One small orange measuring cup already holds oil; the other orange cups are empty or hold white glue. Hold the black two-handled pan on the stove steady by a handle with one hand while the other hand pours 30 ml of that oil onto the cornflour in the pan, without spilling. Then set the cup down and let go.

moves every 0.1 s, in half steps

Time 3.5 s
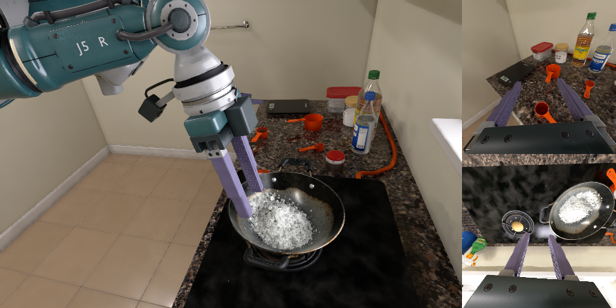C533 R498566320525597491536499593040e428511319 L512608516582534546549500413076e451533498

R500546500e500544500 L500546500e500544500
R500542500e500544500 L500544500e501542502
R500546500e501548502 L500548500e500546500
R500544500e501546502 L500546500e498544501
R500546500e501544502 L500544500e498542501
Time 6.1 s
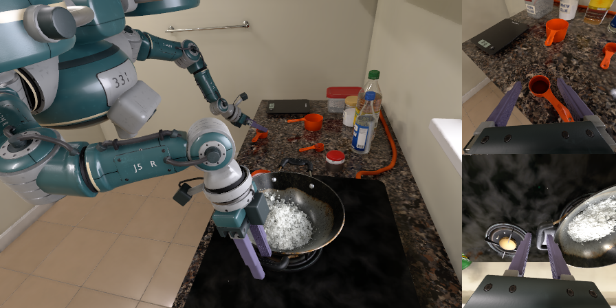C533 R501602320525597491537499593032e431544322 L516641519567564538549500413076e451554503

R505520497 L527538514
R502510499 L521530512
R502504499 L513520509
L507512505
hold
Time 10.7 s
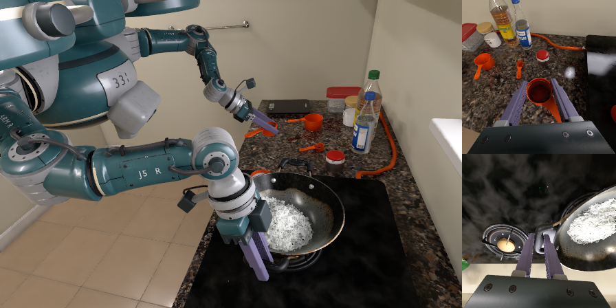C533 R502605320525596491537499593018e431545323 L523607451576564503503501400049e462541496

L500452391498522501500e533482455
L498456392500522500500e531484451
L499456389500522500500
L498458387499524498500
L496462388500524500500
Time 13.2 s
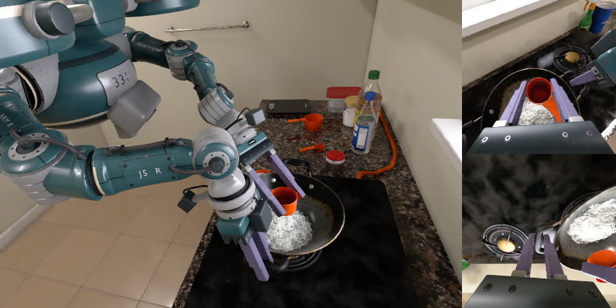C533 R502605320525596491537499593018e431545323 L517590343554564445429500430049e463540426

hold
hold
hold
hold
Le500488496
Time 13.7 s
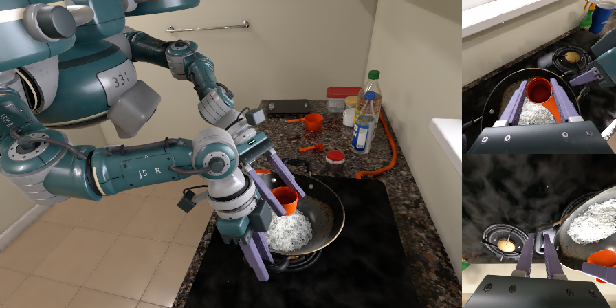C533 R502605320525596491537499593018e431545323 L517590343554564446429500430049e463540426

hold
L499500498e496482493
Le496482491
L500498500498500501500e498482492
L500498500496500500500e501486502
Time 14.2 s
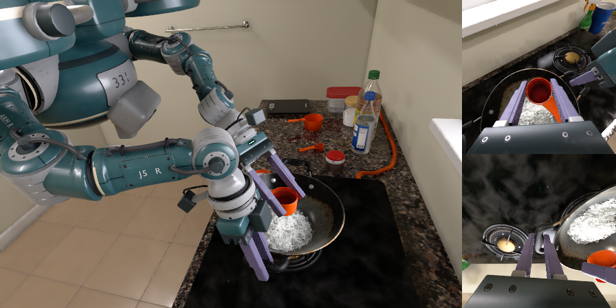C533 R502605320525596491537499593018e431545323 L517590343554564445429500430049e462536424

L500496500491500500500e506488508
L500496500486500498500
L502494499480500496500
L501494497476500496500
L498490496471500496500
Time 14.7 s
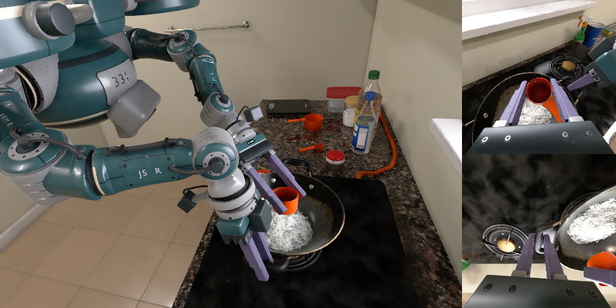C533 R502605320525596491537499593018e431545323 L517589342555553436429490431049e465535428

L498488496471500495500
L499488498471500495500
L502488499473500495500
L502488499473500495500
L500488500472500494500
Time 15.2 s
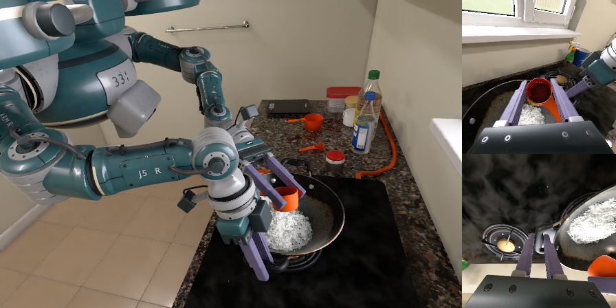C533 R502605320525596491537499593018e431545323 L517586342557533425428476435049e468546437

L499490503474500493500
L501488502474500493500
L501488502473502495500
L499490503473500495500
L499490503475500495500
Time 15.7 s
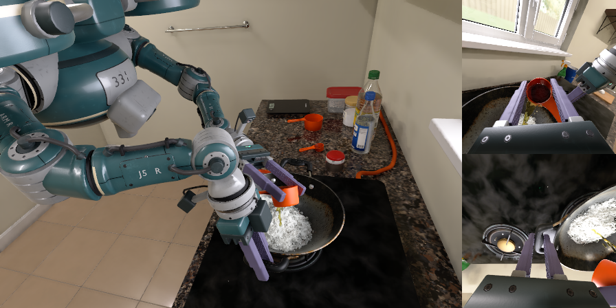C533 R502605320525596491537499593018e431545323 L517583343558513420427464442049e464561441

L499488503474500493500e468552498
L500490504474500493500e471542495
L498492505475498495500
L498492505478500495500
L497492504480500496500
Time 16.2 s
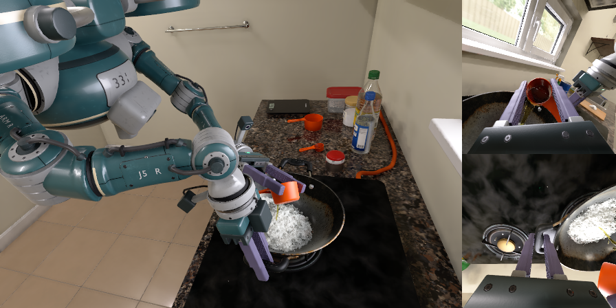C533 R502605320525596491537499593018e431545323 L517581344559493419425456450049e457570440

L498492501485502496500
L497494499487500497500
L498496501493500499500
hold
hold
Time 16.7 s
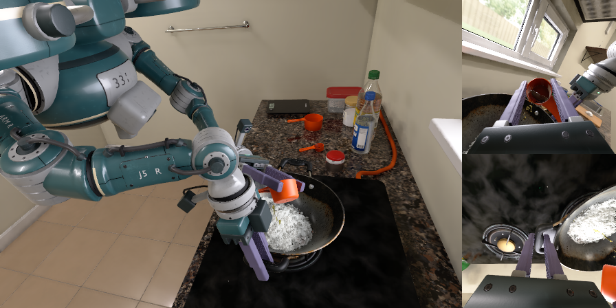C533 R502605320525596491537499593018e431545323 L516580344558486420425453454049e457569438

hold
hold
hold
hold
hold
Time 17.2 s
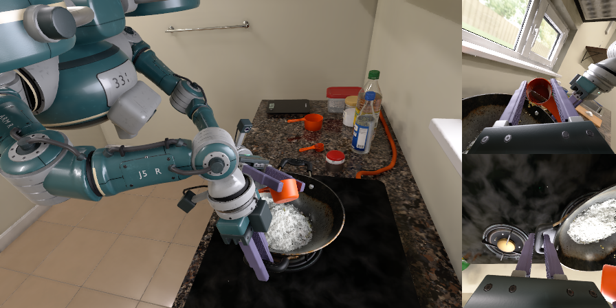C533 R502605320525596491537499593018e431545323 L516580344558486420425453454049e457569438

hold
hold
hold
hold
hold
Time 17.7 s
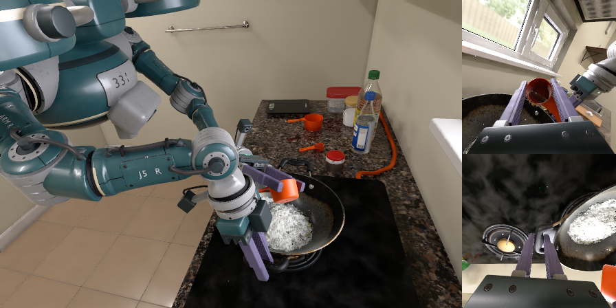C533 R502605320525596491537499593018e431545323 L516580344558486420425453454049e457569438

L502502499503500501500
L502504499507500501500
L501506497514500502500
L501508497520500504500
L504508498522498505500
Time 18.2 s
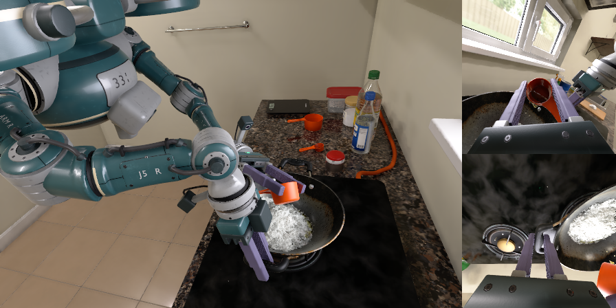C533 R502605320525596491537499593018e431545323 L517581344559496419426457448049e457570440

L500504496521500503500
L496504493523502502500
L499508494529502504500
L500516496535500507500
L501520497540500509500
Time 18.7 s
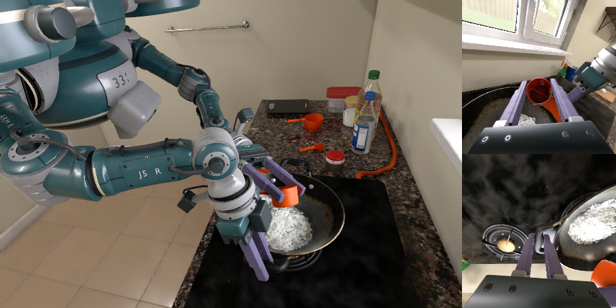C533 R502605320525596491537499593018e431545323 L516583342558518421427469439049e464562441

L503522501542500508500
L503520501542500508500
L501518502542500508500
L500516504540498509500
L497514508538498510500
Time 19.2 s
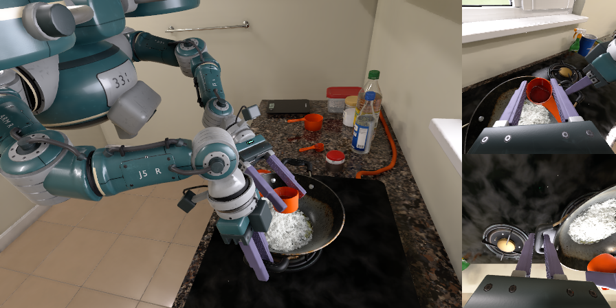C533 R502605320525596491537499593018e431545323 L517588342556549433428488431049e468541433

L494508519533498508500
L493502535530496507500
L490498556523494506500e514462529
L488492575516494505500e529476559
L488486593508492503500e536490591
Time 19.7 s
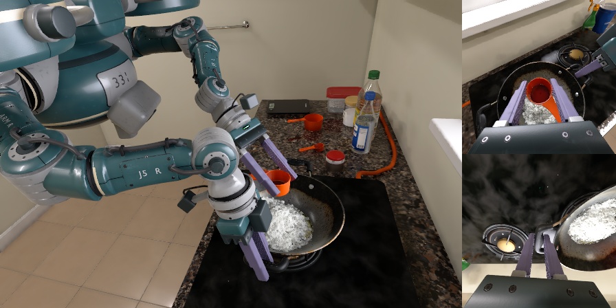C533 R502605320525596491537499593018e431545323 L515587356556564447431500427049e469529436

L489486604501492502500e533502607
L493492613498490501500e524510615
L497500615498490501500e512514610
L500510614500490500500
L506520615500490500500
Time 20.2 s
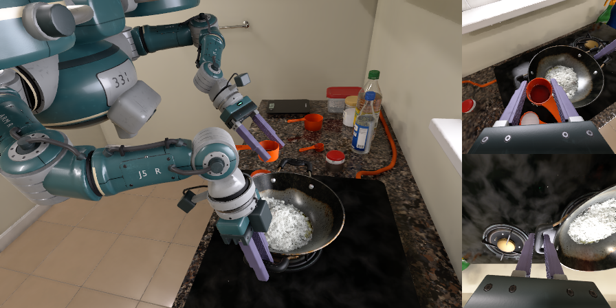C533 R502605320525596491537499593018e431545323 L514587385560564452437501422049e474530464

L510534611498490501500
L512544606498490501500
L516554604501490502500
L518562600501492502500
L521568592500492500500
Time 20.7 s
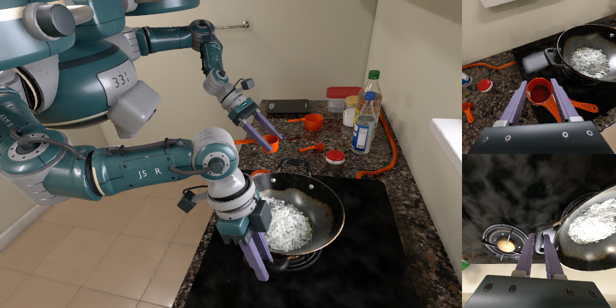C533 R502605320525596491537499593018e431545323 L518600412563565457443500418049e469536485

L523576587500492500500
L523580578500494500500
L524586575500494500500
L523592569
L522594563500496500500
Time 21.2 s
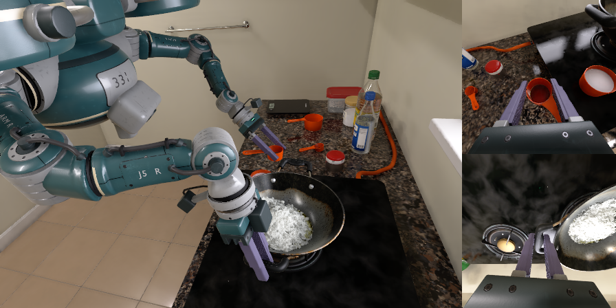C533 R502605320525596491537499593018e431545323 L524622431565564460447500415049e462548493

L520592555
L518590545499496498500
L513582536
L508574525
L507556514
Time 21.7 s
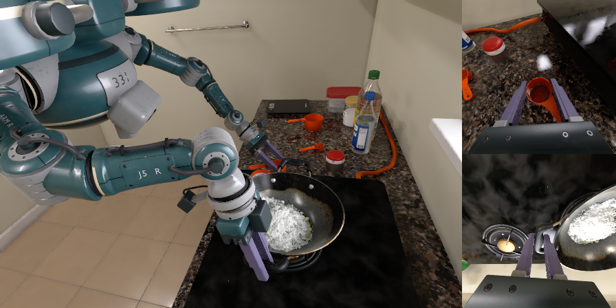C533 R502605320525596491537499593018e431545323 L528644441566564460449500414049e456565488

L502542508
L502526504502498499500
L501516502
L501506502
hold
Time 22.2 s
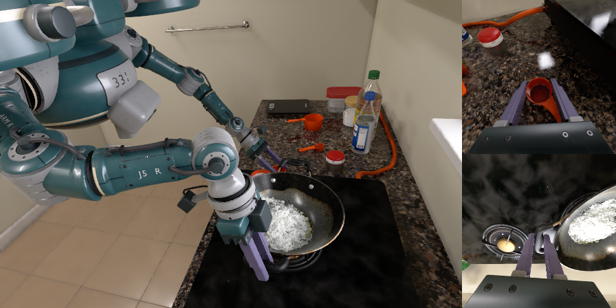C533 R502605320525596491537499593018e431545323 L528648442566564461449500414049e453572484

hold
hold
hold
hold
hold
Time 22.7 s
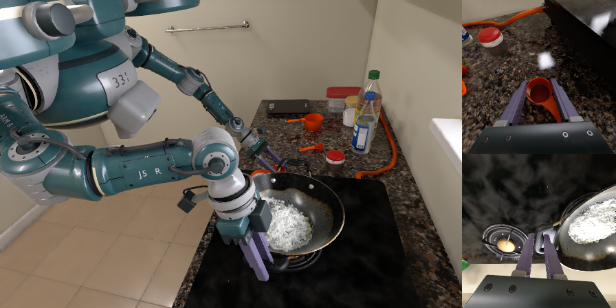C533 R502605320525596491537499593018e431545323 L528648442566564461450500414049e453572484

R500502500498500501514 L500502500500500500529
hold
hold
hold
L499500498
